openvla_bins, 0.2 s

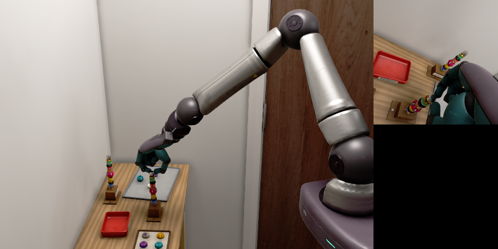R -99 145 1357, 2 91 41, -94 -12 31, 1, tips 17 35 106, 19 57 107, 7 44 73, -9 41 66, -21 39 59. Base. Camera 829, -2 -91 -41

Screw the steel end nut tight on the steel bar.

128 128 128 128 128 128 18 128 124 129 128 133 129 128 128 128 128 128 128 128 128 128 128 128 128
